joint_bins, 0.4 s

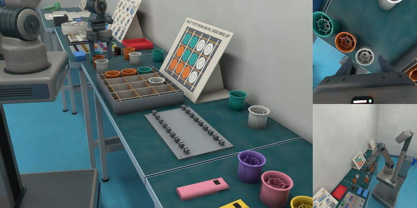R joints -57 25 -11 132 12 23 -24, 306 272 841, 0 1 -100, 87 -50 0, 80. Torso joints 493. Base. Camera 423 -1113 1236, 9 90 -43, 99 -10 -1

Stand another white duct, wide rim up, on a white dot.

133 138 134 128 131 117 123 184 128 128 128 128
